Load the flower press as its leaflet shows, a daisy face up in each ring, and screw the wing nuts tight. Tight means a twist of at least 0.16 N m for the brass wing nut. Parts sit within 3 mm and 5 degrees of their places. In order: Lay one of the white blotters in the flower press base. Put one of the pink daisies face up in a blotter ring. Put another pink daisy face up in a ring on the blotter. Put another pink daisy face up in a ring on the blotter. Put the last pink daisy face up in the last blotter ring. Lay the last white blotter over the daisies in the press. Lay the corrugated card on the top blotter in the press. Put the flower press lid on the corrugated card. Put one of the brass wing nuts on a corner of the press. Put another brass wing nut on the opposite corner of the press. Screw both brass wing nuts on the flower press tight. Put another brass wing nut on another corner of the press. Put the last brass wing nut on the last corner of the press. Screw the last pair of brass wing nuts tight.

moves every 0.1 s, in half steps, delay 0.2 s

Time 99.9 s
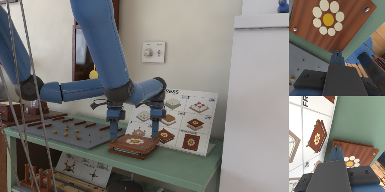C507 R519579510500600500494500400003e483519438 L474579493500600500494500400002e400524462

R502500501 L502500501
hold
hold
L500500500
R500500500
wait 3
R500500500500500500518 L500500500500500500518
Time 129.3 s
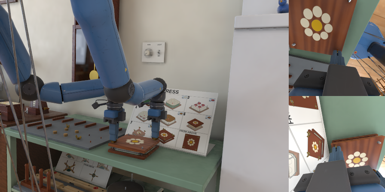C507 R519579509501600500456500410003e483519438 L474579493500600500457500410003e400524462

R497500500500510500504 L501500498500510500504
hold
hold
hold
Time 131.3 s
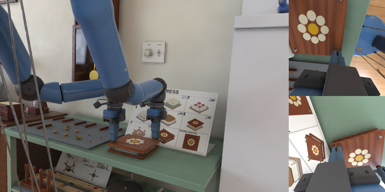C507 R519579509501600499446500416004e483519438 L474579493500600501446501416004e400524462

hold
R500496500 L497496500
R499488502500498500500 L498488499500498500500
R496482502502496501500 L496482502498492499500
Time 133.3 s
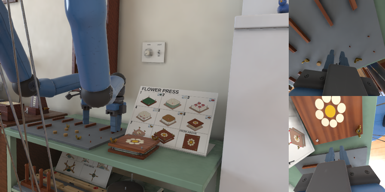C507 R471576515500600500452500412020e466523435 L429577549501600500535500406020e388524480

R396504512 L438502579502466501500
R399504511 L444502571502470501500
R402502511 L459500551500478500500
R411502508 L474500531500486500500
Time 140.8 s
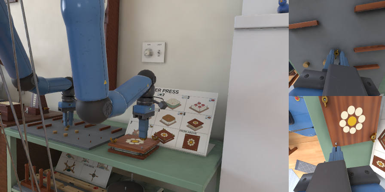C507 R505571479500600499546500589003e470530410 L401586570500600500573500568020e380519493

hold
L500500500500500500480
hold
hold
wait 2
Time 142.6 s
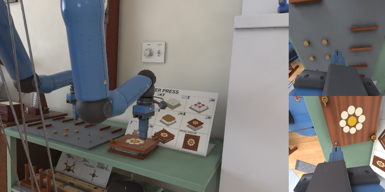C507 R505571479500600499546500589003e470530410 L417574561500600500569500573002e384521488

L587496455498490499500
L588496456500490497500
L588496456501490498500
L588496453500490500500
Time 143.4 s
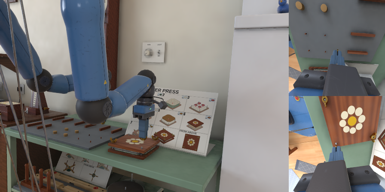C507 R505571479500600499546500589003e470530410 L456572541500600500557500582002e400519483

L588494456501490498500
L587494455500490500500
L583496457498490499500
L568496463498492499500
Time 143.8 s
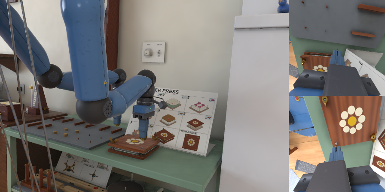C507 R505571479500600499546500589003e470530410 L475571531500600500550500586002e410514482

L546496475
L524498488501498498500
L508498496
hold
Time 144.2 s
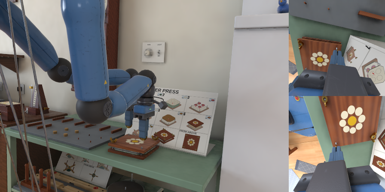C507 R505571479500600499546500589003e470530410 L489571524500600500546500589002e421507482

L500500500
hold
hold
R498508499 L500506500
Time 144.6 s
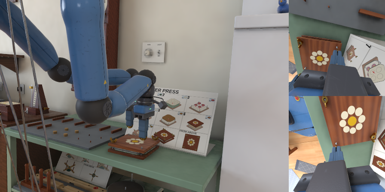C507 R505571479500600499546500589003e470530410 L489571524501600500546499589002e421507482

R497516498 L497516500
R497522498 L497522500
R497526498 L499526502
R498524499 L499524502
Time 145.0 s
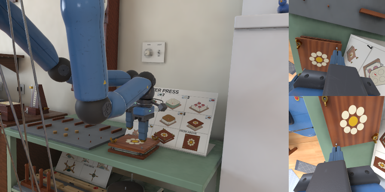C507 R505573479500600499546501589003e469530409 L489573524500600500546499589002e421507482

R500518500 L500518500
R500512500 L500512500
R500506500 L500506500
R500504500 L500504500
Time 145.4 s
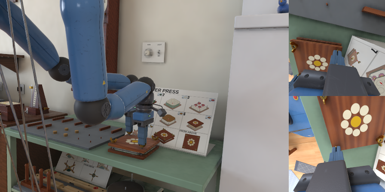C507 R505578478500600499546501589003e469530408 L489578524500600500546500589002e421507482

hold
hold
R500502500500542500500 L500502500500544500500
R500502500500586500500 L500502500500586500500
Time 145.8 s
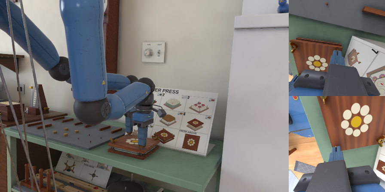C507 R505579479500600500546500589003e469530408 L489578524500600501546499589002e422506482

R500502500500602500500 L500502500500600500500
R500502500500602500500 L500502500500602500500
R500502500500602500500 L500502500500604500500
R500502500500604500500 L500502500500604500500
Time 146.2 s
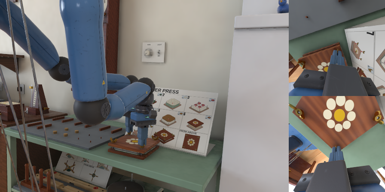C507 R505579479500600500588500547003e469530408 L489578524501600500588499547002e421506482

R500502500500604500500 L500502500502604501500
R500502500500604500500 L500502500502604501500
R500502500500604500500 L500502500500602500500
R500502500500604500500 L500502500500602500500
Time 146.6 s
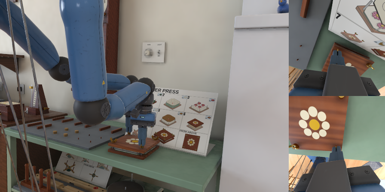C507 R505579479500600500596500471003e469530408 L489578524501600500596500470002e421506482

R501502498500602500500 L500502500502602501500
R501502498500602500500 L500502500502602501500
R501502498500604500500 L500502500500602500500
R501502498500596500500 L500502500500596500500
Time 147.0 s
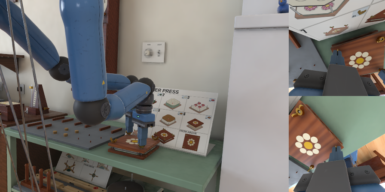C507 R504579479500600500548500412003e468530408 L489578524500600500547500412002e422506482

R501502498500560500500 L500502500500560500500
hold
R501502498498504499500
L500502500500500500500
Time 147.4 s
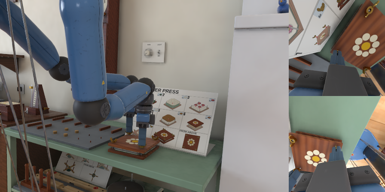C507 R504579479500600501494501400003e468530408 L489578524500600500494500400002e422506482

hold
R501502498500500500518 L500502500500500500518
hold
hold
hold
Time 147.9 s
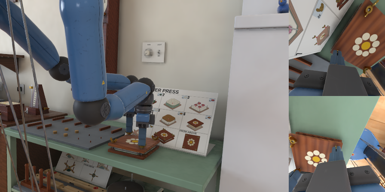C507 R504579479500600500494500400003e468530408 L489578524500600500493500400002e422506482

hold
R500500500
R498498499500498500500 L500498500500496500500
R498486499500484500500 L500486500500484500500
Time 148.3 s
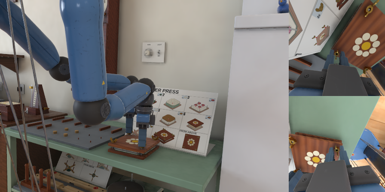C507 R505579478500600500494500400021e468530408 L489579524500600500493500400020e422506482

R500476500500464500500 L500476500500464500500
R500480503500432500500 L498482499500432500500
R500494500500404500500 L500494500500406500500
R500500500500394500500 L500500500500394500500
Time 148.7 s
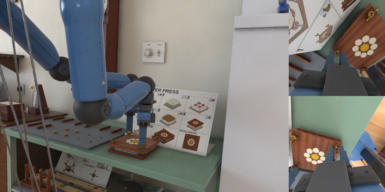C507 R505576478500600500507500400021e469530408 L489576524500600500507500400020e421506482

R500500500500392500500 L500498500500390500500
R500498500500392500500 L500498500500390500500
R500500500500392500500 L500500500500392500500
R500500500500390500500 L500500500500392500500
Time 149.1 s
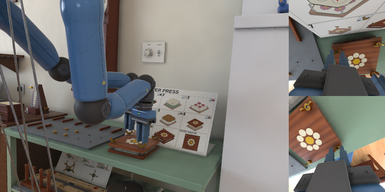C507 R505576478500600500575500434021e469530408 L489575524500600500575500434020e421507482

R500500500500390500500 L500500500501392498500
R500500500501392498500 L500500500501392498500
R498498499501392498500 L498500499498390499500
R498498499500390500500 L498498499498390499500
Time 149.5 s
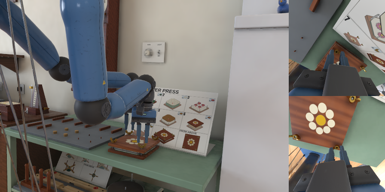C507 R505576479499600500598501522021e469530408 L489576524500600501598500521020e421507482

R500502500500396500500 L500500500500396500500
R500512500500422500500 L500512500500422500500
R500520500500458500500 L500520500500458500500
R500516500500522500500 L500516500500522500500
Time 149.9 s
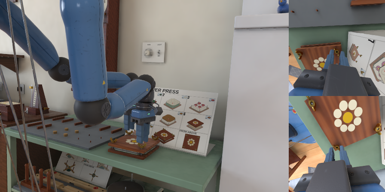C507 R505576479500600500554500584021e469530408 L489576524500600500554500584020e421506482

R500506500500580500500 L500504500500580500500
R498500499498604499500 L500500500500604500500
R498500499498610499497 L500500500500610500500
R500500500500610500509 L500500500500610500497
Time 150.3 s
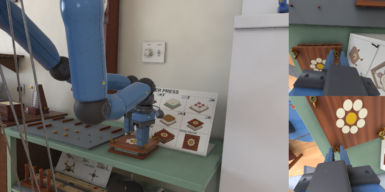C507 R505579479500600500568500573021e469530408 L489579524500600500568500573021e422506482

R500500500500610500500 L500500500500610500509
R500500500500608500500 L500500500500610500500
R500500500500608500500 L500500500500608500500
R500500500500610500490 L500500500500608500500
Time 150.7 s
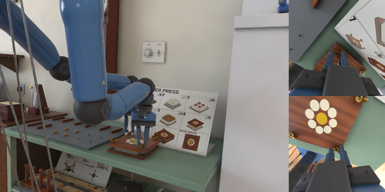C507 R505579478500600500600500498021e469530408 L489579524500600500600500498021e422506482

R500500500501610498500 L500500500500610500500
R502500501501610498500 L500500500500610500500
R501500498500608500506 L500500500500608500500
R501500498500608500500 L500500500500608500500
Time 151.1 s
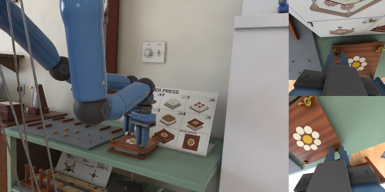C507 R504579479500600500566500425014e468530408 L489579524500600500566500425020e422506482

R501500498500610500500 L500500500502610501500
R501500498500610500500 L500500500502610501500
R500498500500600500500 L500498500500600500500
R498488499500546500500 L500488500500546500500
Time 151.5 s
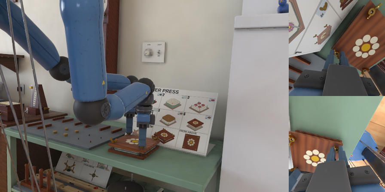C507 R505579478500600500489500401020e468530408 L489579524500600500488500401020e422506482

R498478499500486500500 L500478500500486500500
R500482500500438500500 L498482499500438500500
R500492500500408500500 L498494499500408500500
R500498500500398500500 L500500500500398500500
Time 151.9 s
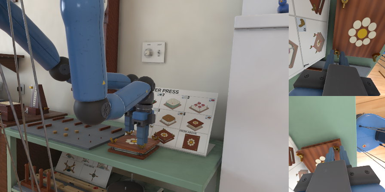C507 R505577478500600500455500411020e469530408 L489576524500600500454500411020e422506482

R500500500500396500500 L500500500500396500500
R500500500500396500500 L500498500500396500500
R500500500500396500500 L500498500500396500500
R500500500500396500500 L500498500500396500500
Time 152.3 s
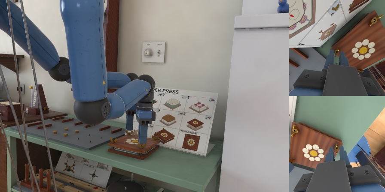C507 R505576478500600500536500407020e469530408 L489576524500600500536500407020e421507482

R500500500500396500500 L498500499500396500500
R500500500500396500500 L500500500501396498500
R500500500500396500500 L500500500501396498500
R498500499500396500500 L500500500498396499500
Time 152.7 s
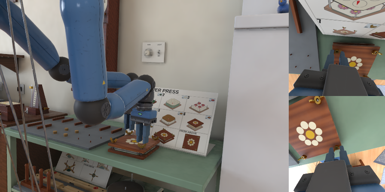C507 R505576478500600500588500452020e469530408 L489575524500600500588500452020e421506482

R498498499500394500500 L500500500498396499500
R500498500500396500500 L500498500500396500500
R500500500500396500500 L501498498500394500500
R500500500500396500500 L501500498500396500500
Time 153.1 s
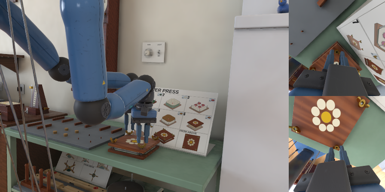C507 R505576478500600500595500530020e469530408 L489576524500600500596500529020e421507482

R500502500500404500500 L500502500500404500500
R500512500501440498500 L498512499500440500500
R500520500 L498520499
R498514499500496500500 L500514500
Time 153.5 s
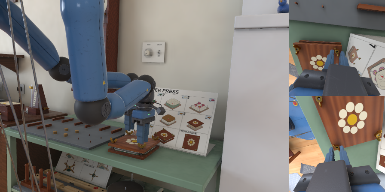C507 R505576478499600500548500588020e469530408 L489576524500600500548500588020e422506482

L500504500500500500500
hold
hold
R500498500500548500500 L500500500501546498500
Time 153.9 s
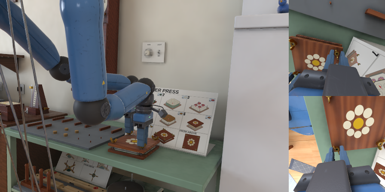C507 R505579478500600500539500592020e468530408 L489579524500600500539500592020e422506482

R500498500500594500500 L500498500500594500500
R500498500500608500500 L500498500500608500500
R500498500500608500500 L500500500500608500500
R500498500500610500500 L500500500500610500500
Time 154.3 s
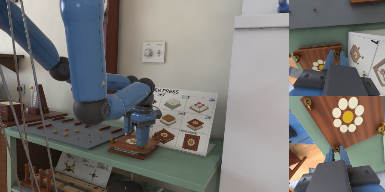C507 R505579478500600500575500566021e468530408 L489579524500600500576500565020e422506482

R500500500500610500500 L500500500500610500500
R500500500500610500500 L500500500500608500500
R502500501500608500500 L500500500500608500500
R502500501500608500500 L500500500502610501500
